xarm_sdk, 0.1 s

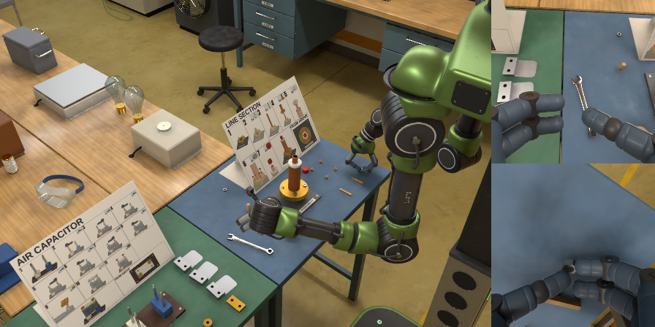R 415 -272 890, -17 13 -98, -84 -54 7, 2, tips 0 -11 129, 12 10 131, -12 6 130. L 469 321 1081, 64 -5 -77, -8 -100 0, 16, tips 0 17 129, 12 -16 131, -12 -16 130. Base. Camera -233 1056 2200, 52 -54 -66, -74 -67 -4
right.set_servo_cartesian([414.7, -272.0, 890.0, 176.0, 11.5, -57.7])
right.set_gripper_position(13)
right.move_thumb(0.0, -10.7, 128.9)
right.move_index(11.5, 10.3, 130.8)
right.move_middle(-11.5, 6.2, 129.6)
left.set_servo_cartesian([468.9, 320.9, 1081.1, -180.0, -40.0, -4.8])
left.set_gripper_position(105)
left.move_thumb(0.0, 16.8, 129.1)
left.move_index(11.5, -16.2, 131.0)
left.move_middle(-11.5, -15.7, 130.4)
base.move(0.0, 0.0, 0.0)

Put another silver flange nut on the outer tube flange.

right.set_servo_cartesian([415.6, -272.0, 901.4, 176.0, 11.5, -57.8])
right.set_gripper_position(0)
right.move_thumb(0.0, -8.7, 127.8)
right.move_index(11.5, 7.7, 130.1)
right.move_middle(-11.5, 7.2, 129.6)
left.set_gripper_position(104)
left.move_thumb(0.0, 16.6, 129.4)
left.move_middle(-11.5, -15.0, 130.6)
